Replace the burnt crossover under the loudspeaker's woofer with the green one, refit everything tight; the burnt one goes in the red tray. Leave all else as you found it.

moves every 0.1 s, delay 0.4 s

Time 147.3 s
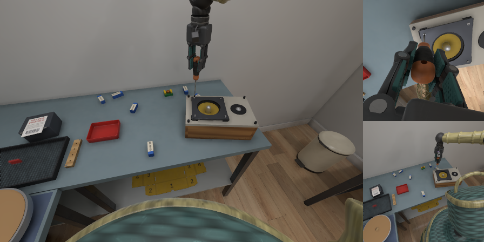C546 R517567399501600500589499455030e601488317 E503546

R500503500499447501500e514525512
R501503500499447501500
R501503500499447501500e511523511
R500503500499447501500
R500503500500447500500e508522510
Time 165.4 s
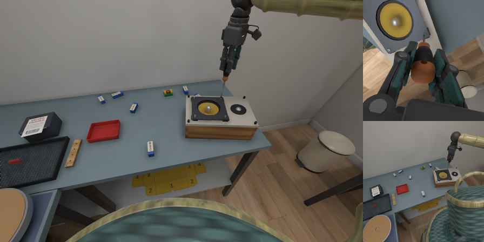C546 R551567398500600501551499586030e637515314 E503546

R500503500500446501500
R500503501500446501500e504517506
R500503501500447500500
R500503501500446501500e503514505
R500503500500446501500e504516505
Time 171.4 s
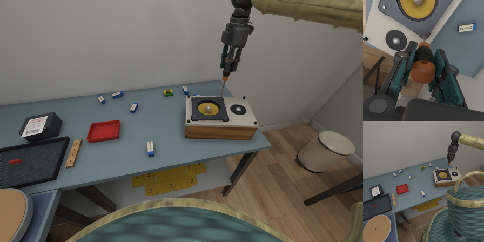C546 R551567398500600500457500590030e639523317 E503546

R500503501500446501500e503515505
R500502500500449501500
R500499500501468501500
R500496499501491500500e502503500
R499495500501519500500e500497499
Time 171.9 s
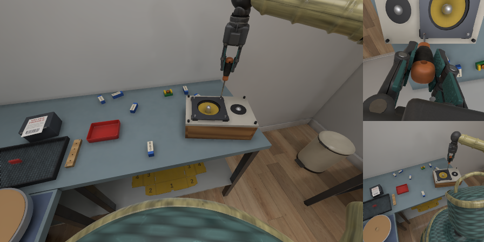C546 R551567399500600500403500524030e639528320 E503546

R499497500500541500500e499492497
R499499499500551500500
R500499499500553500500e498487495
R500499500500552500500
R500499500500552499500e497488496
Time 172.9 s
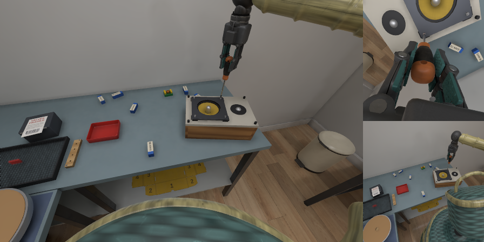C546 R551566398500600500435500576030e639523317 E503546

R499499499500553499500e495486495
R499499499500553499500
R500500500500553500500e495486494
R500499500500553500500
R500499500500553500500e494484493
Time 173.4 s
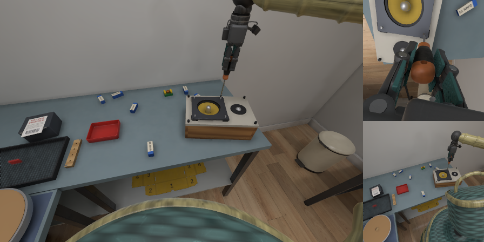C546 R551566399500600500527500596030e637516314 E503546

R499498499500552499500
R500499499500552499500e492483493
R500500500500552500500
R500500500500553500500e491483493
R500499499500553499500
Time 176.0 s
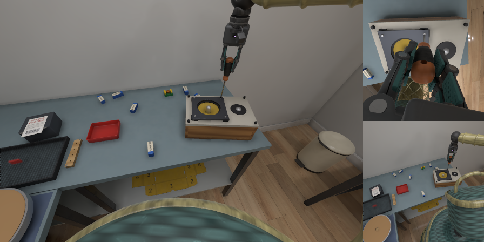C546 R551567398501600500599499484030e632504310 E503546

R500503500500446501500
R500503500500446501500e507519507
R500503500500447501500
R500503501499446501500e506518507
R500503501500446500500
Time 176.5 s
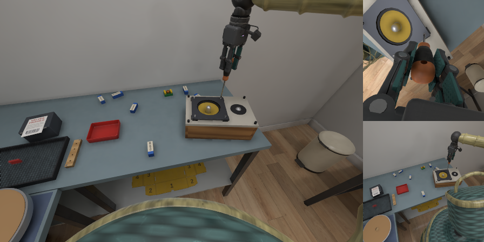C546 R551567398500600500574499567030e635511313 E503546

R500503500500446500500e505518507
R500503500500446501500
R500503501500446501500e504516506
R500503501500447501500
R500503501500446500500e503515505
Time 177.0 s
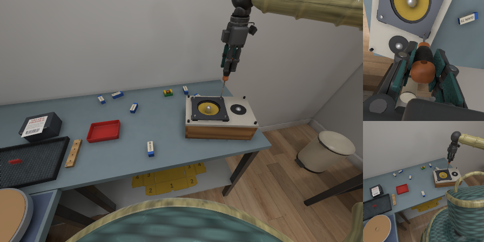C546 R551567398500600500485500599030e638519316 E503546

R500503501500446501500
R500503501500446501500e503515505
R500502500500450501500
R500499500500468501500
R500496500501491501500e501502500
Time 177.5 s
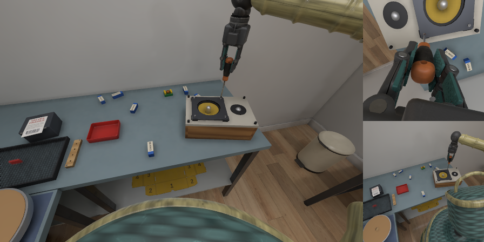C546 R551567398500600500409500542030e639527319 E503546

R500495499501519500500e500496498
R499496499500542500500e499492497
R499498499500551500500e498489496
R499500500500552499500
R500500500500552499500e498488495
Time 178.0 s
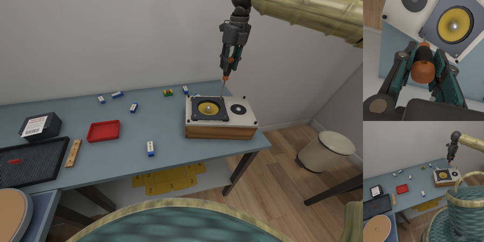C546 R551566398500600500403500478030e640530320 E503546

R500499500500552500500
R500499500500553500500e498488495
R500498500500553499500
R499499500500553499500e497487495
R498499500500552500500
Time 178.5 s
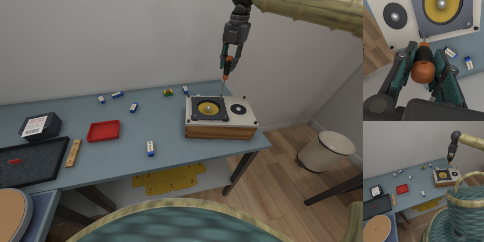C546 R551566398500600500428500569030e639523317 E503546

R500500500500552500500e496486494
R500499499500552500500e496487494
R500499499500553499500
R499499500500553499500e494484494
R499499500500552499500
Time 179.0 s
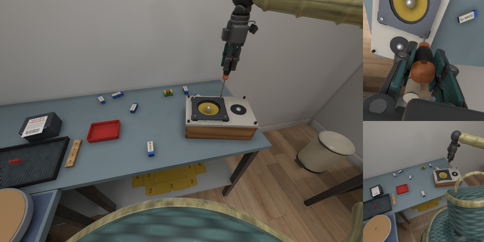C546 R551566399500600500518500598030e637516314 E503546

R500500500500552500500e494485493
R500499499500553500500
R500499499500553499500e492483493
R499499500500552499500
R499500500500552500500e490483493
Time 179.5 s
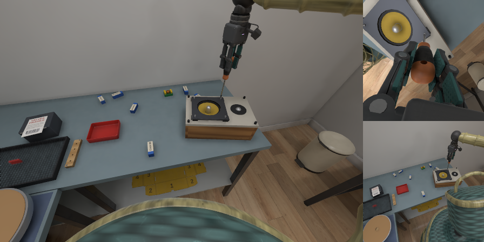C546 R551566398500600500592500539030e633507311 E503546

R500499499500552500500e490483492
R501499499500553499500e488481492
R500499500500553499500
R499500500500548500500e486481492
R499503499500530500500
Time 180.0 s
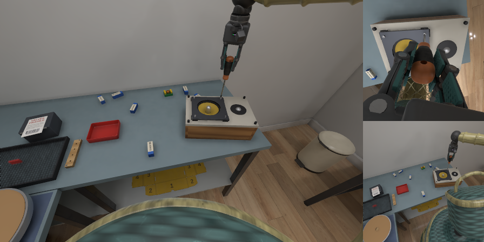C546 R551566398500600500588500453030e629499308 E503546

R500506499500511500500
R500506500
R500503500500500500500
hold
hold
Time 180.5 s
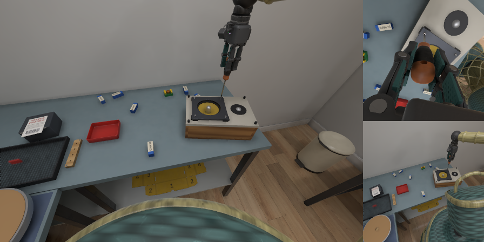C546 R551567398500600500521500402030e623490304 E503546

R500503501500478500500e508512506
R499503501500456500500
R500503501500448500500e516523510
R500503500500447501500
R500503500500447501500e516523508
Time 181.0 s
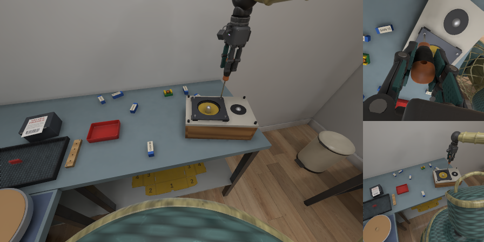C546 R551567398500600500524500403030e624491305 E503546

R500503500500447501500
R500503501500447501500e513522508
R500503501500446501500
R500503500500446501500e510521508
R500503500500447501500
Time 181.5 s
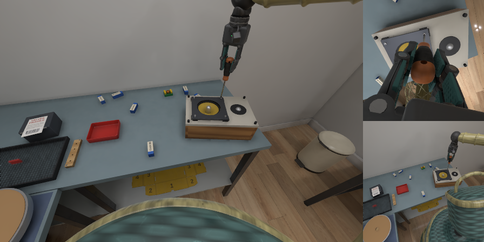C546 R551567398501600500589499455030e629500308 E503546

R500503500500447501500e509520508
R500503500499447501500
R500503501499447501500e507519507
R500503500500447501500
R500503500500447501500e507519507
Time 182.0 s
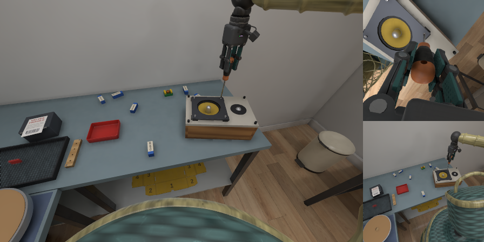C546 R551567398501600501587499549030e634509312 E503546

R500503500500447501500
R500503501499447500500e504517507
R500503501500447500500
R500503501500447500500e504516506
R500503501500447501500
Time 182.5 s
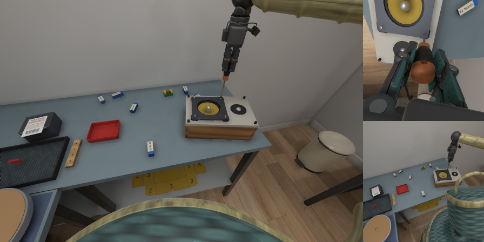C546 R551567398500600501508499600030e638518315 E503546

R500503501500447501500e503515505
R500503501500447500500
R500503501500447500500e503515505
R500503501500447501500
R500503501500447501500e503515505
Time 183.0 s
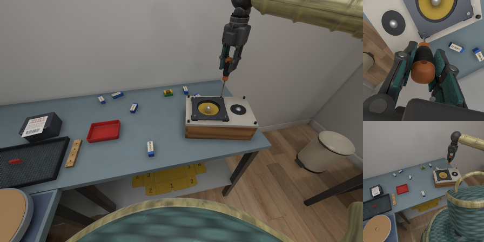C546 R551567398500600500422500562030e639525318 E503546

R500502500501450501500
R500498500501469501500
R500494500500488500500
hold
R499496499
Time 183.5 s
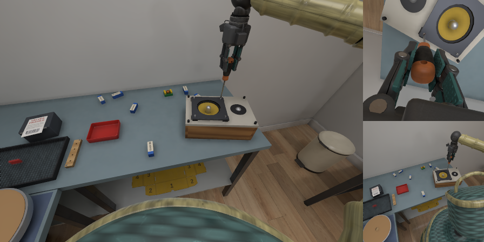C546 R551567399500600500405500470030e640531321 E503546

hold
hold
R500500500500522500500e501500499
R500500500500543500500
R499499500500550500500e499489495
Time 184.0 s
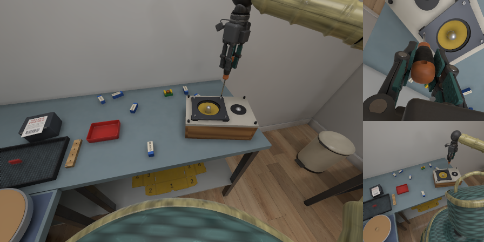C546 R551565398500600500417500445030e640532321 E503546

R499499500501551500500
R499499500500552499500e499489495
R500499500500552499500
R500500500500551500500e499489495
R499499499500551500500
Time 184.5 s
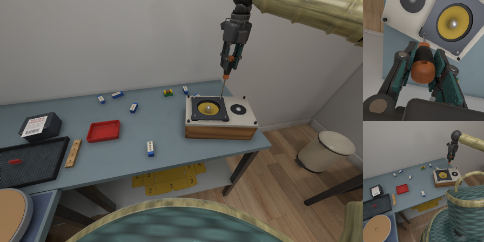C546 R551565398500600500400500492030e639529320 E503546

R499499499500551500500e497487495
R499499500500551499500e497489496
R500500500500552499500
R500500500500553500500e496486494
R500499499500554500500
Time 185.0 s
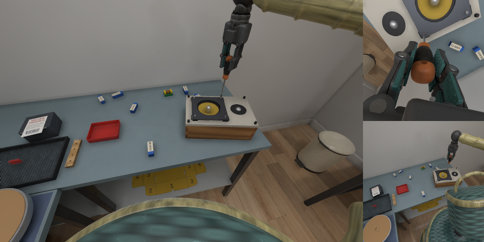C546 R551565398499600500437500578030e638522317 E503546

R499499499500554499500e495485494
R499498500500554499500
R500500500500554500500e494485494
R500499500500554500500e494485494
R500499500500554500500
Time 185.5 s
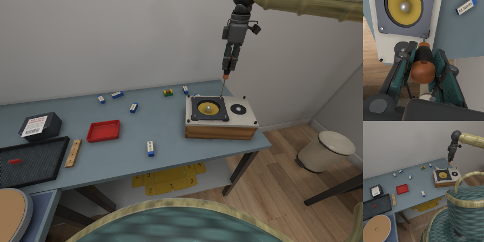C546 R551565398499600500530500595030e637515314 E503546

R499499500500554499500e491482493
R499499499500555499500
R500499499500554499500e491482492
R500499499500554500500
R505500499498543503500e499491492
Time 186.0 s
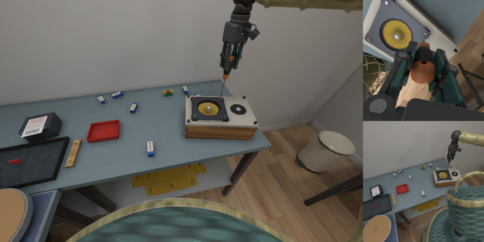C546 R551565398500600500599500514030e632504310 E503546

R513500496494524509500e516508492
R521502494492511513500e528521492
R525503494492507515500
R523504493492506515500
R521505492491505515500
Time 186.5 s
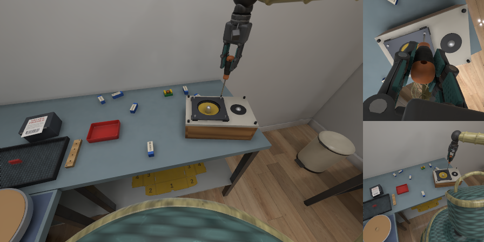C546 R552565398498600499576501435030e629497306 E503546

R521508491491506515500
R522510491492506515500e529529488
R521511490492506514500e528530487
R520512489491506514500e527530486
R519513488491506515500
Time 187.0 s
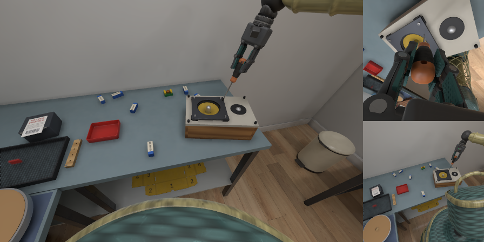C546 R565567394468594485562508422030e648512300 E503546

R519514487492506515500
R519516485492506515500
R517516484492506515500
R516517484491506515500
R515518483491506514500
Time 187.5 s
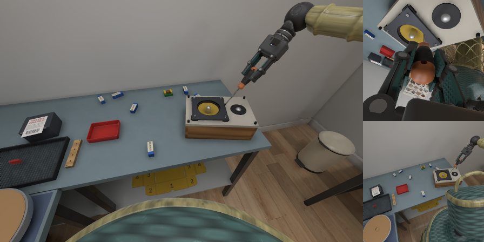C546 R576575388442578476550511414030e662529292 E503546

R514520482491506514500
R513520481492506515500
R512521480492506515500
R511522479492506515500e516533474
R509522479492506515500
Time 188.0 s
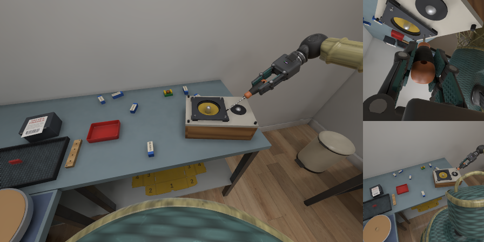C546 R585583381422557474538509408030e671541283 E503546

R508524481492506515500
R505528486493504516500
R503534492494502517500
R502530498496501513500
R501519500498500506500
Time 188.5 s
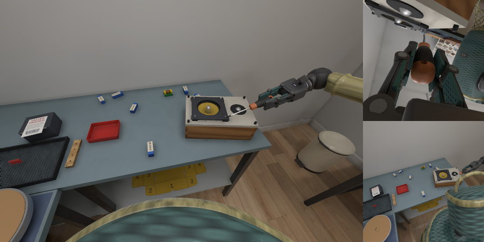C546 R592596369406526478524503403030e681560268 E503546

R499508499
hold
hold
hold
R500499500500500500519
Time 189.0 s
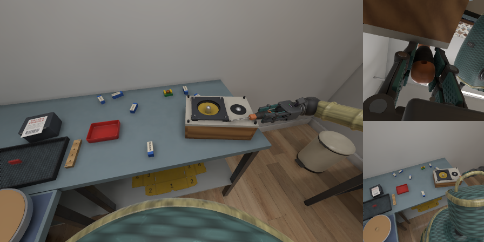C546 R593610366402504479521500402030e680566269 E503546

R499499500
hold
hold
R499498499501500499500
R499487499505496496500
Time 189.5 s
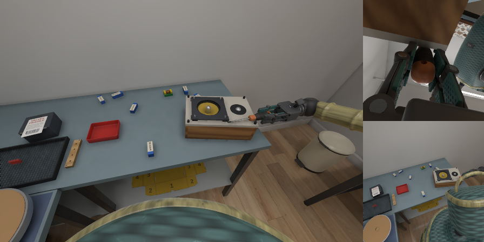C546 R593611366402505479521500402031e681566270 E503546

R499475499510492492488
R496471501512490490500
R493474501512490490500
R488482503511490490500
R484489504511490490500e492486517
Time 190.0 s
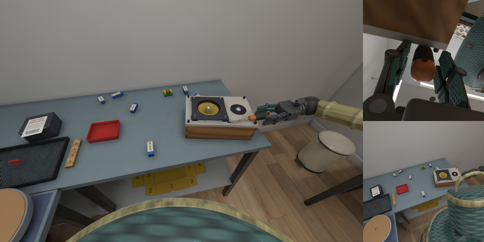C546 R593607366403509476525504403049e680563270 E503546

R480494505512490490500
R478497505512490490500
R477498505512490490500
R476498506512490490500
R476498505511490490500
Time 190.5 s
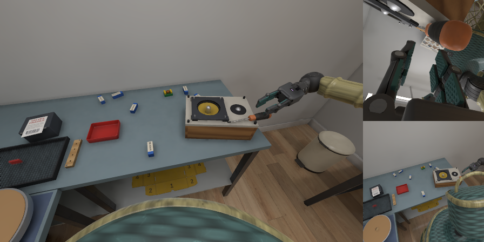C546 R588597367413534463544518412037e676554278 E503546

R476497505512490490500
R477497506512490490500e486484518
R477498506512490490500
R477498506512490490500
R477497506512491490500
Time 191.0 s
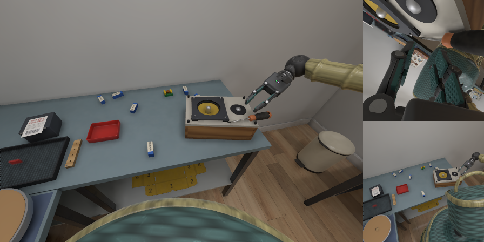C546 R575596370429557458564526428037e669544289 E503546

R477498506511491490500
R477498506511490490500
R477498506512490490500e481481516
R477497506512491490500e481482514
R477497506512491490500e479480514
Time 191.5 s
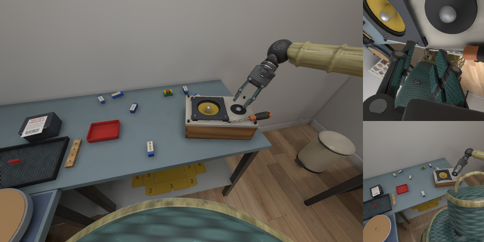C546 R564595373447576462579527445037e662536297 E503546

R477497506512490490500
R477497507512490490500
R477497506512490490500
R477498506512490491500e476480512
R477497507512490491500e476481511
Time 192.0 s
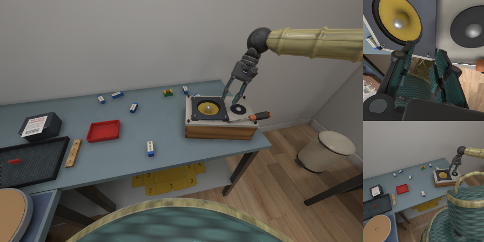C546 R552594377470591472592520466038e651525305 E503546

R477497507512490490500e474480511
R479497506511491491500e474481509
R486498504507495494500e484488505
Re495496501
hold
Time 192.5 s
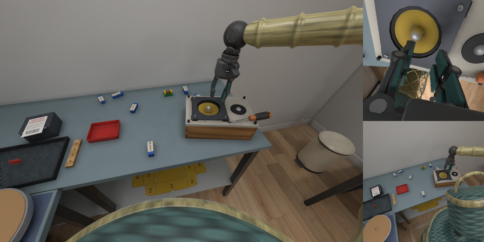C546 R539593381493599492599506490037e634511313 E503546

hold
R499515499
R498531498
R499539498e500514511
R499536499e501515511
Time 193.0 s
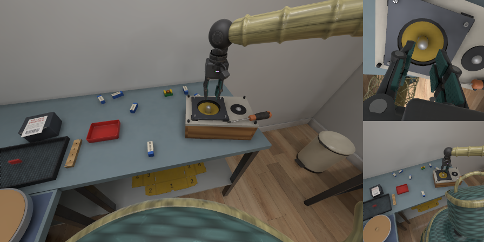C546 R534592382500600500600500496038e630508315 E503546

R499525499e500511508
R499515499
hold
hold
hold
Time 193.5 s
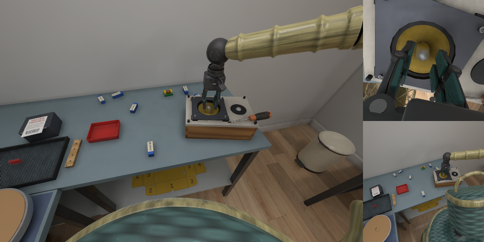C546 R534607381500600500600500496038e629513319 E503546

R500500500
hold
hold
R500500500
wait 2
R499500500500500500462
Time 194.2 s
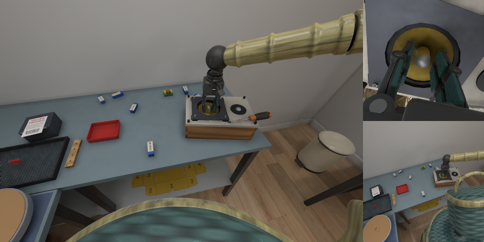C546 R534611381500600500600500496038e629514320 E503546

hold
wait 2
R500497500
R500492500
R500489500
hold
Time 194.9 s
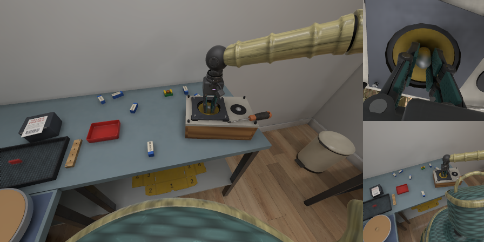C546 R534611381500600500600500496023e629514320 E503546

hold
R499493500
hold
hold
hold
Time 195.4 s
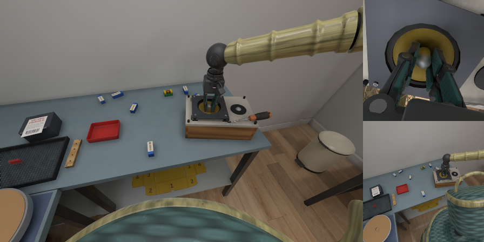C546 R534609381500600500600500496023e629513319 E503546

hold
hold
R499496499
hold
hold
hold
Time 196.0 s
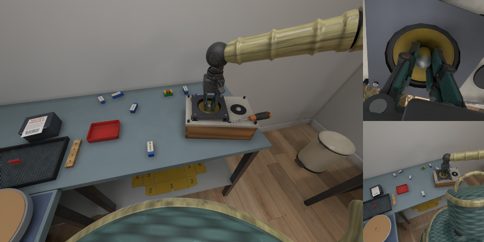C546 R534608381500600500600500496023e629513319 E503546

hold
R500494499
R500491499
R500488499
R499486499
R499482500e502498496
